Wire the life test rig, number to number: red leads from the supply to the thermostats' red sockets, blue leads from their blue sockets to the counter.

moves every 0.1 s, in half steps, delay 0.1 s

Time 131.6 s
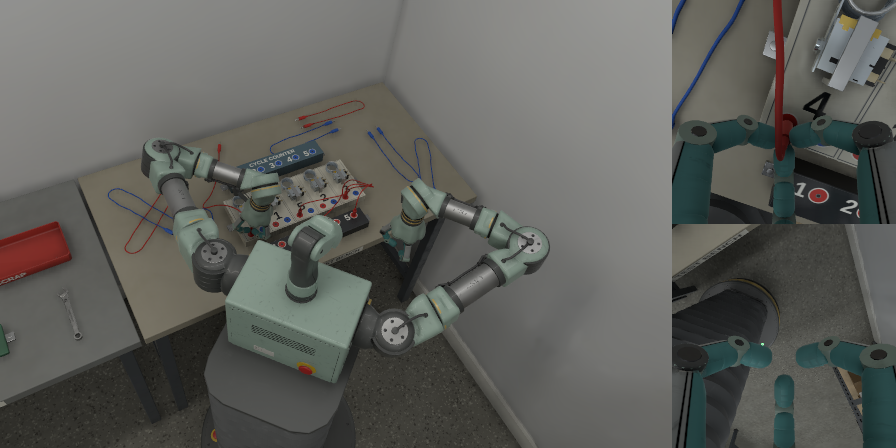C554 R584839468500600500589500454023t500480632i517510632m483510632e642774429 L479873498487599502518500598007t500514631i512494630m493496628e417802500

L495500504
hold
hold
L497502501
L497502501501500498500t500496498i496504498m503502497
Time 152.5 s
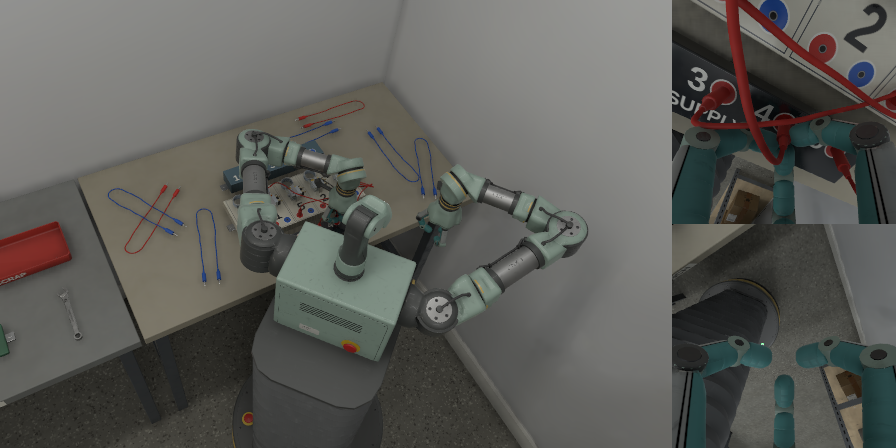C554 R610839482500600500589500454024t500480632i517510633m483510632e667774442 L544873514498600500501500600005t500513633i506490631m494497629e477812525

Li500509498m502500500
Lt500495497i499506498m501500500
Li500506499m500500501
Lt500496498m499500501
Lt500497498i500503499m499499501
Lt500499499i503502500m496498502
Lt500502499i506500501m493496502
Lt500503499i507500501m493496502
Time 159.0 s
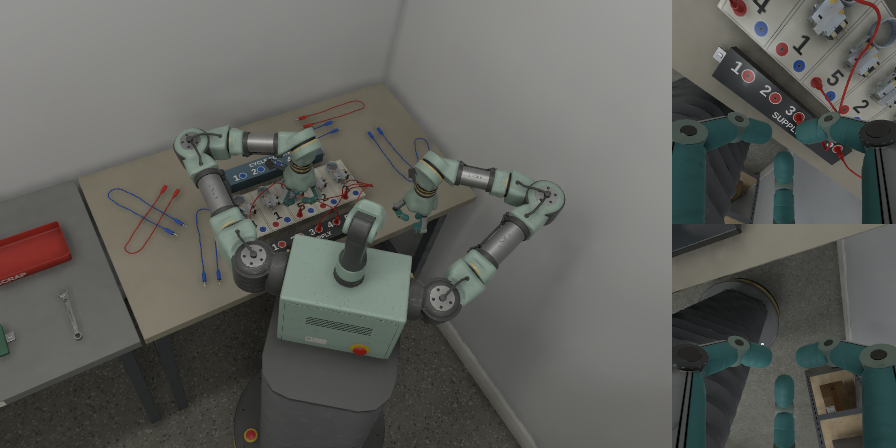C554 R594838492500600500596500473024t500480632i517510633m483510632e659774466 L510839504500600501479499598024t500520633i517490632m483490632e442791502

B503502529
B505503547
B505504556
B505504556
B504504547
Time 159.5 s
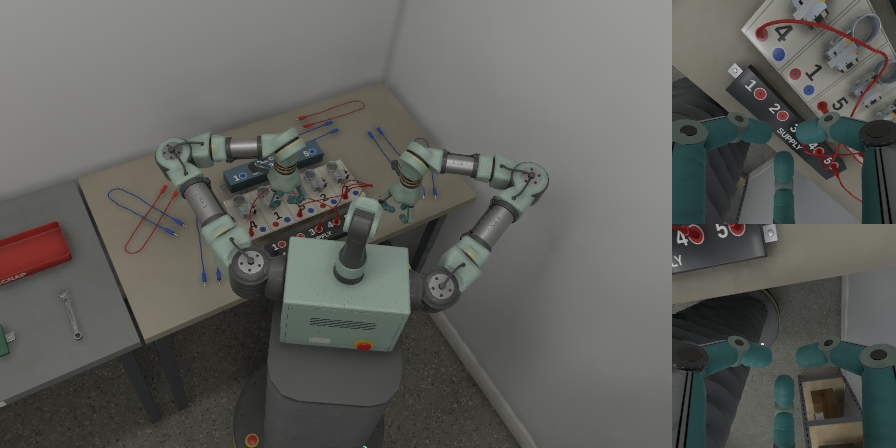C554 R582839501500600500599500485024t500480632i517510633m483510632e649774482 L498839502500600500467500594024t500520633i517490632m483490632e430791490

B503502530
L505498496500500500500
hold
hold
hold
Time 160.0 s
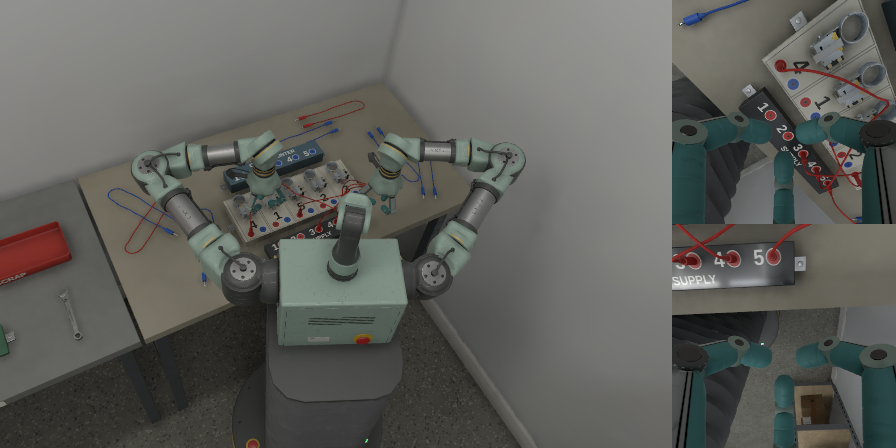C554 R572839505500600500600500495024t500480632i517510633m483510632e641774493 L487839499500600500458500591024t500520633i517490632m483490632e421792481

hold
hold
hold
hold
L502496497
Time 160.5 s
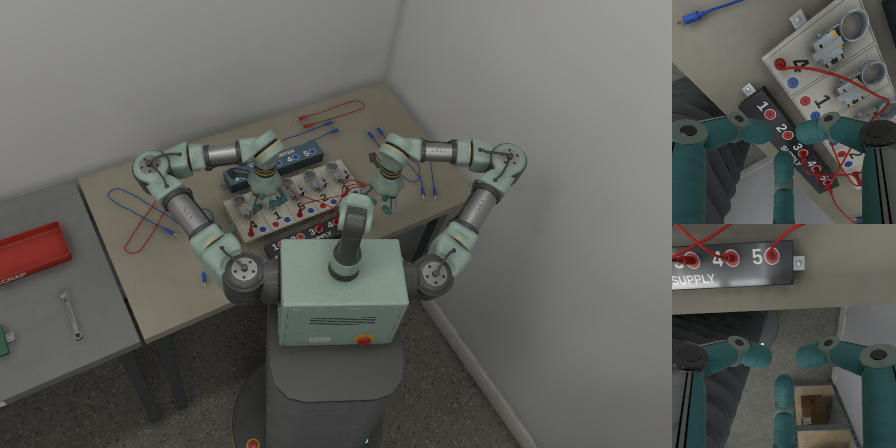C554 R572839506500600500600500495024t500480632i517510633m483510632e641774493 L488839499500600500458500591024t500520633i517490632m483490632e421792481

hold
hold
hold
L471502515500492500500
L440504533500482500500
L399510556500468500500
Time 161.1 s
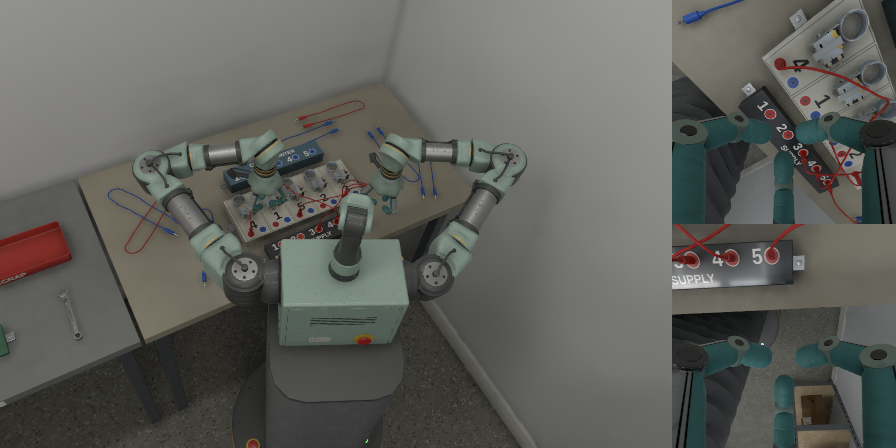C554 R572839505500600500600500495024t500480632i517510633m483510632e641774493 L487839500500600500458500591024t500520633i517490632m483490632e421792481

L374514571500458500500
L355520581500452500500
L349524584500448500500
L348528586502448501500
L349532587502448501500
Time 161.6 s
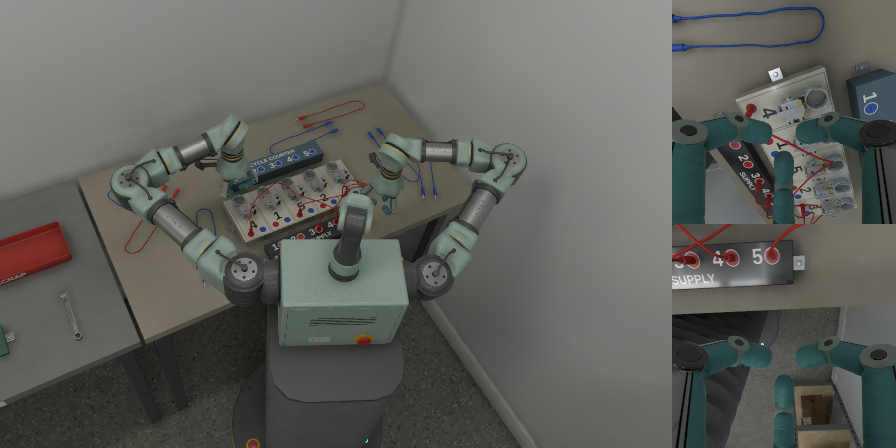C554 R572839505500600500600500495024t500480632i517510633m483510632e641774493 L462843514501600499434501575024t500520633i517490632m483490632e409793469

L350536585501448503500
L352542586501450503500
L354552583501454503500
L360562581502458501500
L372574575502466501500
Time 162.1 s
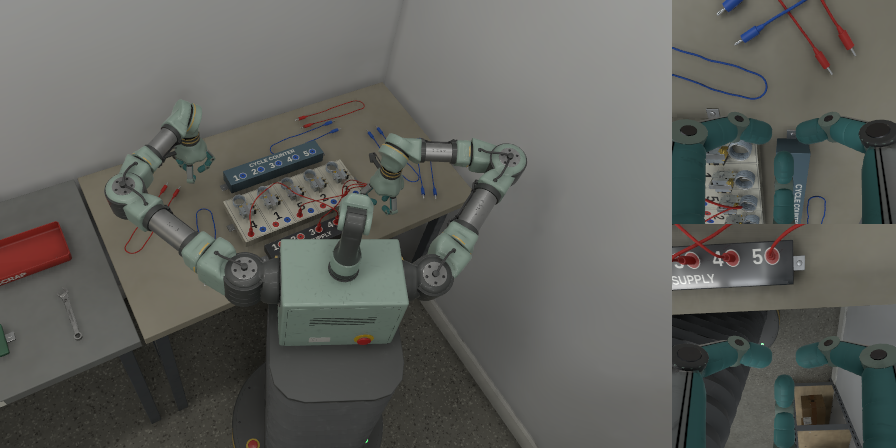C554 R572839505500600500600500495024t500480632i517510633m483510632e641774493 L430851533501600499411501546024t500520633i517490632m483490632e407797466

L393582563502476501500
L426582545
L457574526
L484548512
hold
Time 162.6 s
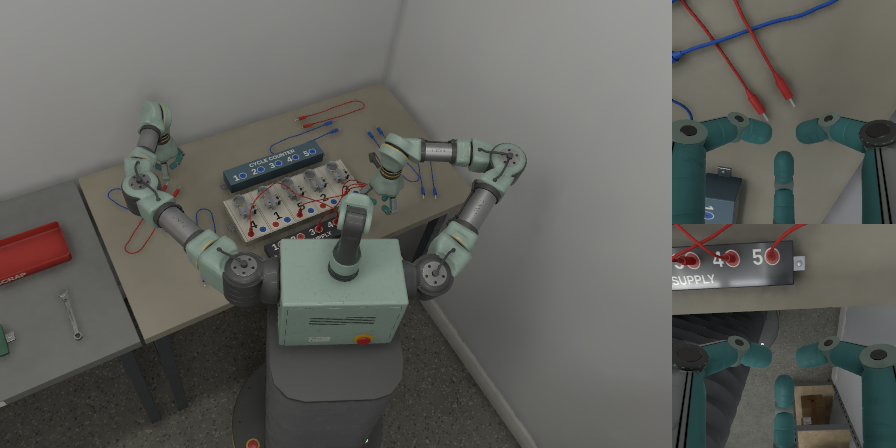C554 R572839506500600500600500495024t500480632i517510633m483510632e641774493 L408868545501600499405501530024t500520633i517490632m483490632e414804474

hold
hold
hold
hold
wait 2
L505496499
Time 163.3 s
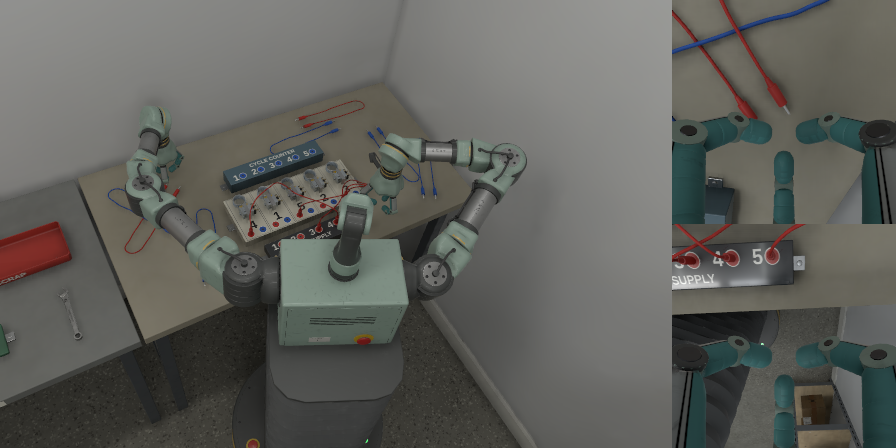C554 R572839506500600500600500495024t500480632i517510633m483510632e641774493 L408871545500600500405501531024t500520633i517490632m483490632e415806475

hold
hold
hold
hold
L499510486501498503500
L495528472
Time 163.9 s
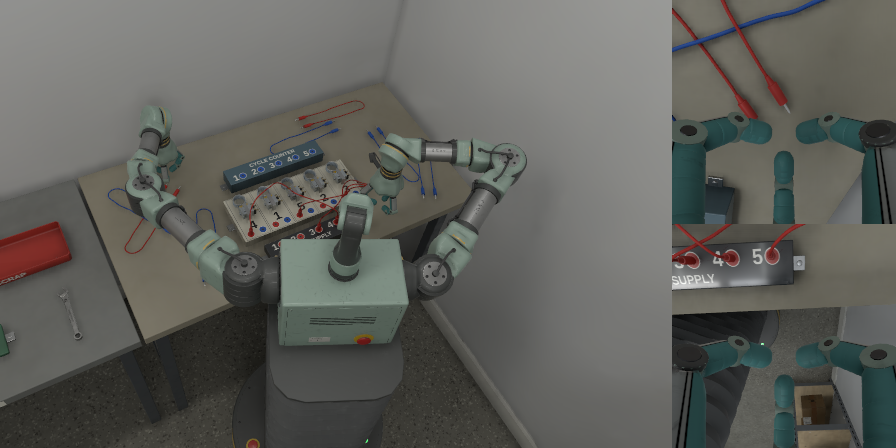C554 R572839505500600500600500495024t500480632i517510633m483510632e641774493 L408871546500600500405500531024t500520633i517490632m483490632e415806475

L490548462
L488560461
L492558470
L496550479
L500534488
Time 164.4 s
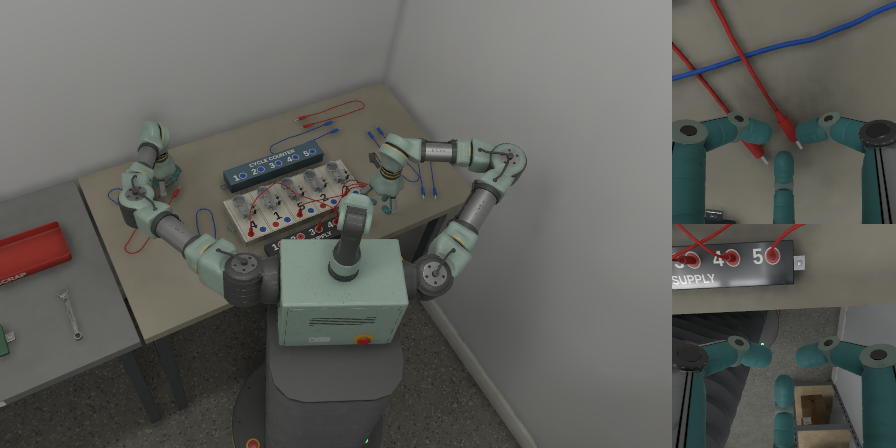C554 R572839505500600500600500495024t500480632i517510633m483510632e641774493 L406881539499600500405499530024t500520633i517490632m483490632e411811470

L501522494t500495500i497502500m503502500
L502510497i496502500m504502500
Lt500495500
Lt500501500i496502500m500500501
Li496502500m499500500
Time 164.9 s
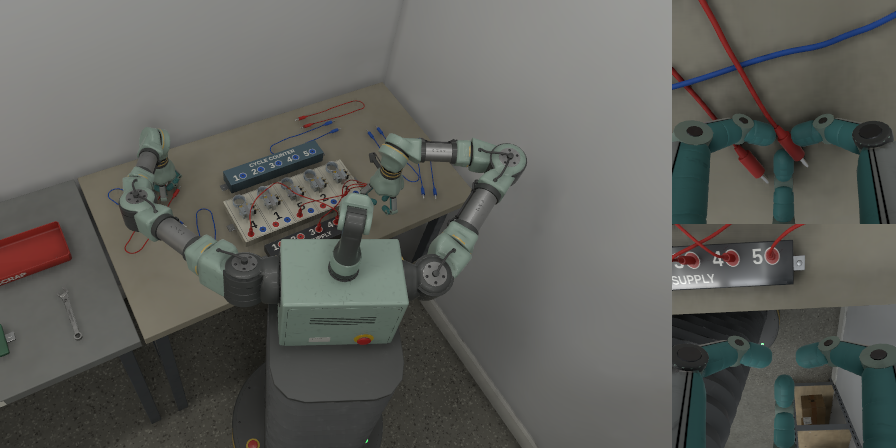C554 R572839505500600500600500495024t500480632i517510633m483510632e641774493 L406886539499600500405499530016t500515633i514492632m485491632e411814469

Lt500501500i501500500m500501500
Lt500497498i499501498m503502498
Lt500494497i497502497m507504496
Lt500493496i493504495m508505495
Lt500495497i494504496m506504496
